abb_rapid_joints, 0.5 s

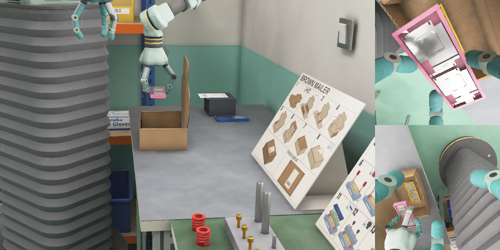R joints 104 34 -98 124 -112 100 58, 397 -121 1130, 0 0 -100, -100 1 0, 86, tips 0 -51 147, 44 25 147, -44 26 147. L joints 81 33 -113 120 -135 84 111, 380 136 920, -1 1 -100, 73 69 0, 56, tips 0 43 142, 27 -18 139, -27 -18 139. Torso joints 498. Base. Camera 1532 -1159 1288, -59 76 -27, 79 62 2
T_ROB_R: MoveAbsJ [103.7,34.1,-98.1,123.5,-112.2,100.4,57.5], vmax, fine, tool0;
T_ROB_R: g_MoveTo 86.0;
T_ROB_R: Set_thumb [0.0,-51.0,146.6];
T_ROB_R: Set_index [44.1,25.4,146.7];
T_ROB_R: Set_middle [-44.2,25.7,147.0];
T_ROB_L: MoveAbsJ [81.2,33.1,-112.8,119.5,-135.1,83.8,110.6], vmax, fine, tool0;
T_ROB_L: g_MoveTo 55.8;
T_ROB_L: Set_thumb [0.0,42.8,142.2];
T_ROB_L: Set_index [27.5,-18.0,139.4];
T_ROB_L: Set_middle [-26.6,-17.8,138.6];
Set_torso [498.3];
Set_base [0.0,0.0,0.0];

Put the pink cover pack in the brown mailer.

T_ROB_R: Set_index [43.7,25.4,146.7];
T_ROB_R: Set_middle [-44.1,25.6,147.1];
T_ROB_L: MoveAbsJ [73.1,30.6,-113.7,110.6,-139.7,78.7,109.9], vmax, fine, tool0;
T_ROB_L: g_MoveTo 40.5;
T_ROB_L: Set_thumb [0.0,28.8,138.3];
T_ROB_L: Set_index [28.2,-9.2,138.3];
T_ROB_L: Set_middle [-28.5,-10.7,138.1];
Set_base [0.1,-0.1,0.0];
